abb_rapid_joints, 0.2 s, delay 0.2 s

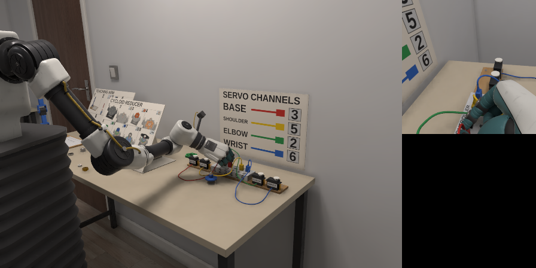R joints 9 30 76 -24 -64 133, 478 -589 66, 64 -25 -73, -34 -94 3, 0, tips 17 39 123, 17 55 124, 7 45 63, -10 42 56, -22 42 51. Torso joints 366. Base. Camera -613 -915 492, 89 36 -27, 37 -93 -4
MoveAbsJ [8.9,30.2,76.2,-23.9,-63.8,133.0], vmax, fine, tool0;
g_MoveTo 0.0;
Set_thumb [17.1,39.0,122.9];
Set_index [16.9,54.9,124.5];
Set_middle [6.8,44.8,63.0];
Set_ring [-9.6,41.6,56.4];
Set_little [-21.8,41.9,51.2];
Set_torso [366.0];
Set_base [0.0,0.0,0.0];

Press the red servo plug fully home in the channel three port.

MoveAbsJ [5.7,30.7,81.8,-22.8,-67.5,133.2], vmax, fine, tool0;
g_MoveTo 5.0;
Set_thumb [14.7,33.0,124.1];
Set_index [15.0,60.6,125.5];
Set_middle [5.8,43.7,73.7];
Set_ring [-9.6,40.6,62.4];
Set_little [-20.7,39.7,58.3];
Set_base [0.0,0.1,0.0];
